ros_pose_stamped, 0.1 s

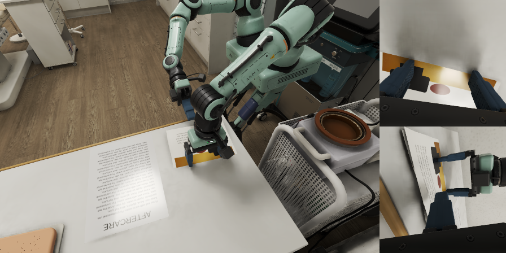R 408 306 836, 0 93 -36, 0 36 93, 0. L 412 451 793, 0 -1 -100, 100 0 0, 94. Camera 553 759 1308, -20 -64 -74, -95 33 -3
right_pose: {position: {x: 0.4077, y: 0.3062, z: 0.8358}, orientation: {x: -0.002, y: -0.823, z: -0.567, w: 0.000}}
right_gripper: {position: 0.0000}
left_pose: {position: {x: 0.4122, y: 0.4505, z: 0.7932}, orientation: {x: 0.708, y: 0.706, z: -0.002, w: 0.002}}
left_gripper: {position: 0.0939}

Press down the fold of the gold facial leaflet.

right_pose: {position: {x: 0.4044, y: 0.3178, z: 0.8141}, orientation: {x: -0.034, y: -0.823, z: -0.567, w: -0.022}}
left_pose: {position: {x: 0.4115, y: 0.4526, z: 0.7822}, orientation: {x: 0.708, y: 0.706, z: -0.002, w: 0.000}}
left_gripper: {position: 0.0940}
